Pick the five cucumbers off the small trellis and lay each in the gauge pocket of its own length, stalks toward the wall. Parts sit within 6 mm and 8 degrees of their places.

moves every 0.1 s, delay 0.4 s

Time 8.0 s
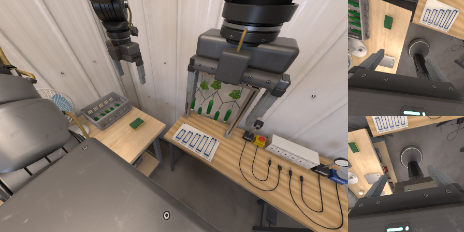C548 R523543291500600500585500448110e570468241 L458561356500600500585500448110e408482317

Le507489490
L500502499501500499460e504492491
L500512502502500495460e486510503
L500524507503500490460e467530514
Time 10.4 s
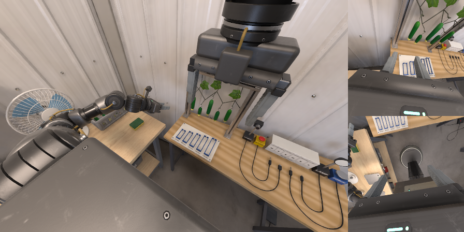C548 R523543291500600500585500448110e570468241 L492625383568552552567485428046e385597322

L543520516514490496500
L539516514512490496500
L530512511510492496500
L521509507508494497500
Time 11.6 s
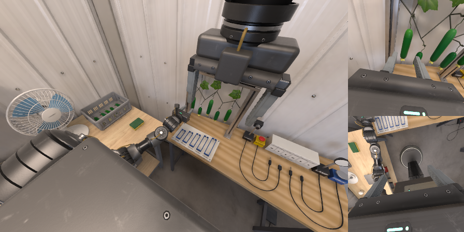C548 R523543291500600500585500448110e570468241 L527641397556518581582500443046e437639303

L508491513508500495500
L512489520512500492500
L514490522513500491500
L513493520513500491500
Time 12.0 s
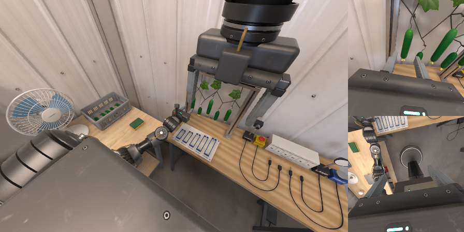C548 R523543291500600500585500448110e570468241 L527641397556517581582500443046e437639303

L512495519513499491500
L511497516512499492500
L510498514509500494500
L507499510505500496500
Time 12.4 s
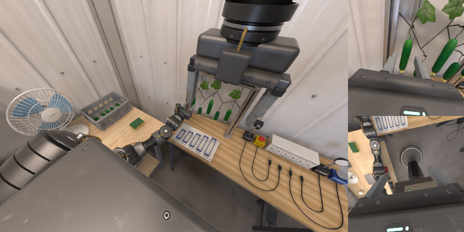C548 R523543291500600500585500448110e570468241 L532637405557498582582500443046e444639305

hold
hold
L500500499500500500472
hold
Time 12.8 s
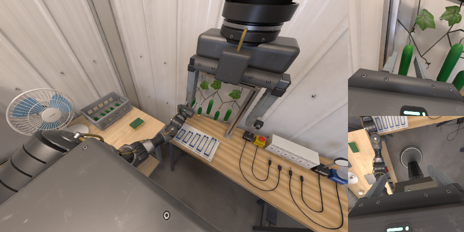C548 R523543291500600500585500448110e570468241 L536636411555480581583500444046e454637309

L500500500
hold
hold
hold
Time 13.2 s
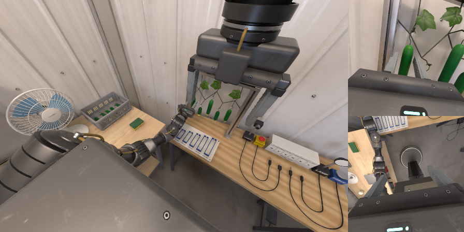C548 R523543291500600500585500448110e570468241 L537636412555479581583500444033e456636310

L499497500
L499494499
L497492496
L495492492499500501500
L491493487496500503500e479503494
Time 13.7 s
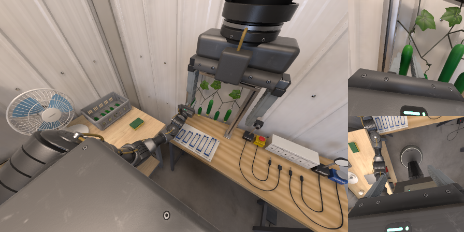C548 R523543291500600500585500448110e570468241 L537636412555479581583500444026e456636310

L489495483492500506500
L490499481488500508500
L494504479485500510500
L499508478483500512500
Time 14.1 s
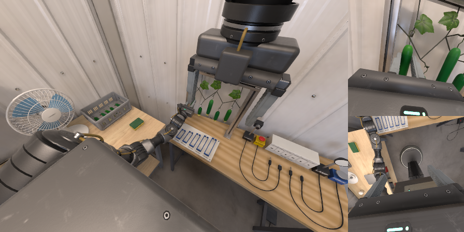C548 R523543291500600500585500448110e570468241 L535633410555481581583500444026e454637309

L504512476483501512500
L508516474482501512500
L511519473482500512500
L515521473483500512500
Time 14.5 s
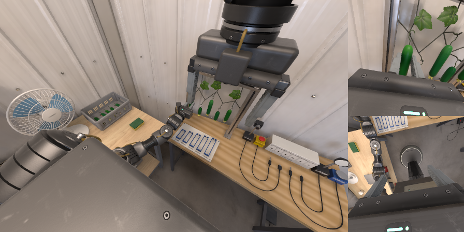C548 R523543291500600500585500448110e570468241 L532634402556502583583500444026e444639306

L518524472483500512500
L520526472483500512500
L521528471482500512500
L522530472482500512500
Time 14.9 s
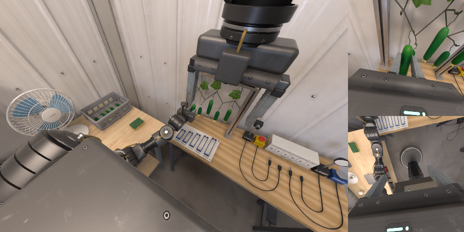C548 R523543291500600500585500448110e570468241 L535640391553532578583500444026e444639304

L522531472482500512500
L522532474483500512500
L521532475483500512500
L519532479483500512500
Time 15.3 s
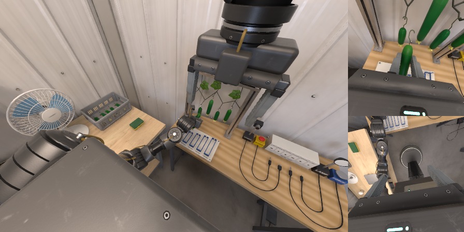C548 R523543291500600500585500448110e570468241 L543651380546558567583500444026e454640302

L518532480482500512500
L515531484482500512500
L512530486483500511500
L508527491484500511500
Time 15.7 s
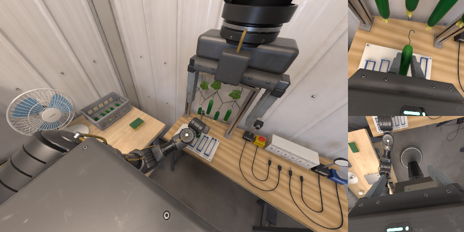C548 R523543291500600500585500448110e570468241 L552665369534579551583501444026e467638302

L505524494485500510500
L502514497490500507500
hold
hold
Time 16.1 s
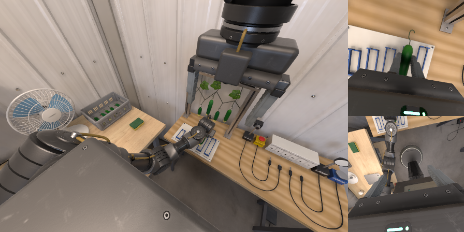C548 R523543291500600500585500448110e570468241 L558678363520594529583500444026e483634301

hold
hold
L499510500
L498519500
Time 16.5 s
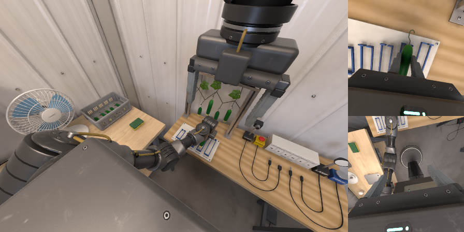C548 R523543291500600500585500448110e570468241 L558683362512598518582500443026e491628303

L498519499
L498512498500500499500
L499507498
L499507499500500500511
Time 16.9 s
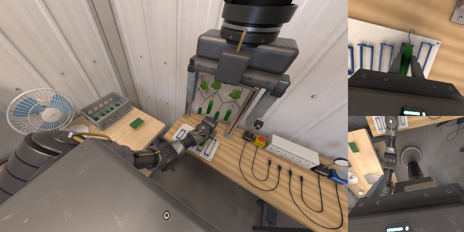C548 R523543291500600500585500448110e570468241 L558685362512598518582500443026e491628304

hold
hold
hold
hold
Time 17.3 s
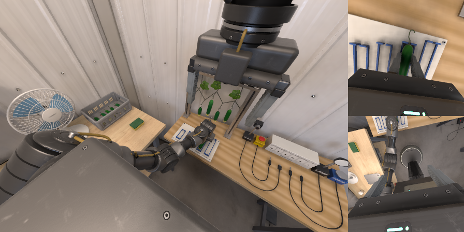C548 R523543291500600500585500448110e570468241 L558690362513597518582500443026e491629303

hold
hold
L500492501507500496500
L499484502513500491508
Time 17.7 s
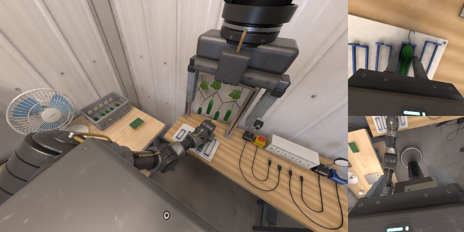C548 R523543291500600500585500448110e570468241 L558691361512598518583500444037e491629302

L497479502516500488500
L496477505517500488500
L494477508518500488500
L492477511518500488500
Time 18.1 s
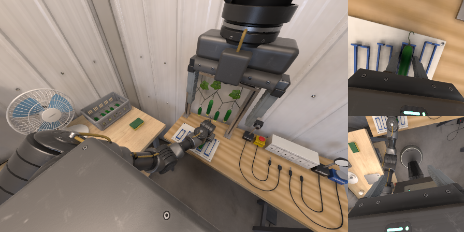C548 R523543291500600500585500448110e570468241 L557688362516596524583501444037e489630301

L489477515517500488500
L486477519517500488500
L483477523518500488500
L482478526518500488500e467504504
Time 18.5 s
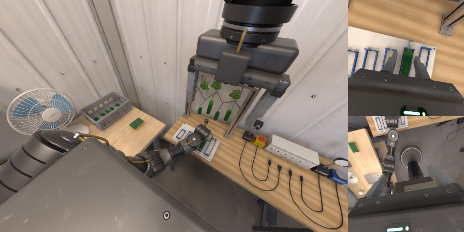C548 R523543291500600500585500448110e570468241 L556679364531583546583500444045e476638298

L482478529518499488500e470502506
L482479531517500488500
L485481531517500488500
L488483531517500488500
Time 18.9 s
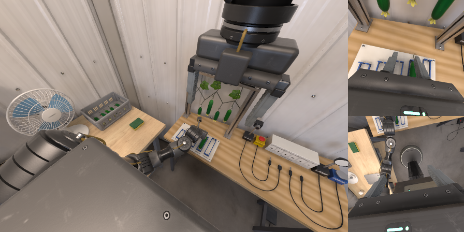C548 R523543291500600500585500448110e570468241 L550670372543564564583500444045e462641297

L494486527517500488500
L498488523516500489500
L501493512511500493500
L501497504
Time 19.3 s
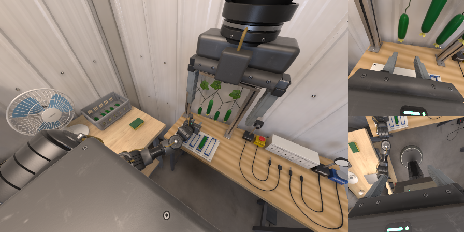C548 R523543291500600500585500448110e570468241 L543661385552539576583500444045e451641300

hold
L500500500
hold
L503497504503500498500
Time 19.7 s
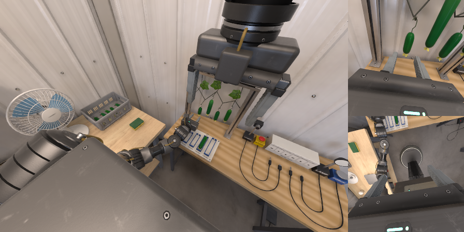C548 R523543291500600500585500448110e570468241 L542658392555517581583500444045e451640302

L509491511508500494500
L514488516513500491500
L514490518514499491500
L512494516513499491500
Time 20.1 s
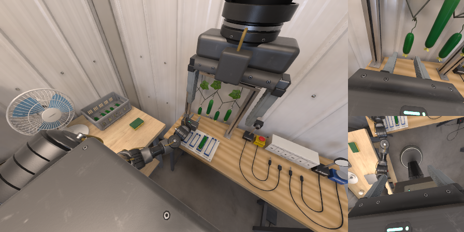C548 R523543291500600500585500448110e570468241 L543657393555517582583500444045e451640302

L510497514512500492500
L507499510508500495500
L503499505
L501499501501500499500
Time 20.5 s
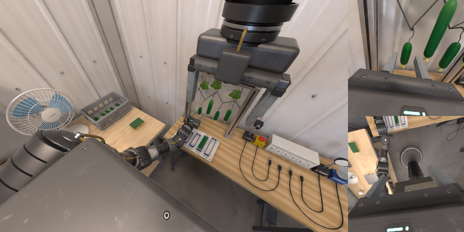C548 R523543291500600500585500448110e570468241 L548653399556496583583500444045e459639304

hold
L500500500500500500473
hold
hold
